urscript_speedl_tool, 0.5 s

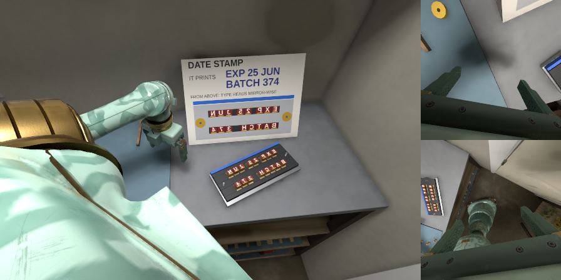R 444 135 17, 1 100 1, 69 0 -72, 110. L -134 528 389, 0 100 -1, 87 0 -49, 110. Base. Head 46 51. Camera 619, 0 77 63, 100 0 0

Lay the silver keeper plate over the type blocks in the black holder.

speedl(in_tool([0.000, 0.000, 0.000, 0.00, 0.00, 0.00]), a=5) # right
rq_move(0) # right
speedl(in_tool([-0.125, -0.251, 0.000, -0.01, 0.00, -0.42]), a=5) # left
rq_move(0) # left
set_base([0.000, 0.000, 0.000])
set_head([0.00, 0.00])
